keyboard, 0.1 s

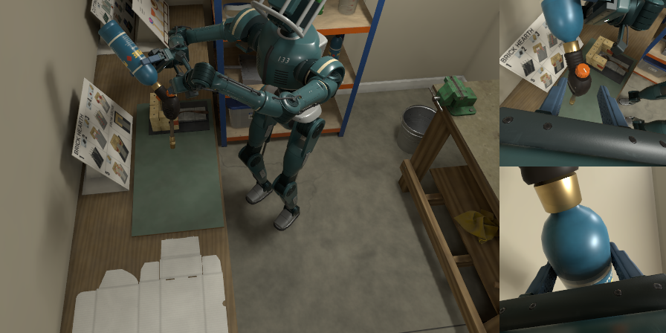R -368 980 1148, -60 -32 -74, 62 -76 -18, 73. L -221 988 1051, -48 73 49, 84 21 51, 48. Base. Camera 1478, 2 80 59, 100 -2 0

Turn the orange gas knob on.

R> x18
